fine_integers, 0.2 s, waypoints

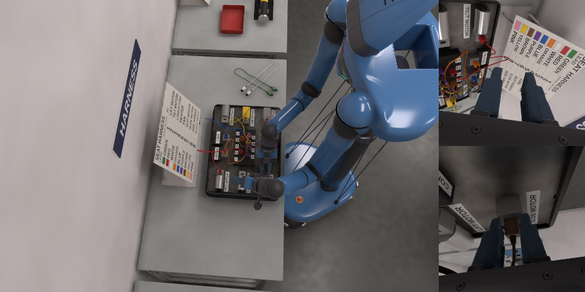R 353 211 133, 4 57 -82, -100 5 -1, 24. L 482 332 352, 62 -38 -68, 76 8 65, 28. Base. Camera 480 887 1986, 5 -40 -91, -100 -2 -4
35309,21137,13321,-18192,19071,5586,2382,48218,33245,35209,17111,15948,2757,2762,0,0,0

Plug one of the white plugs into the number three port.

35322,21049,13594,-18210,19089,5585,3182,48245,33286,35179,17111,15950,2756,2762,-4,1,0
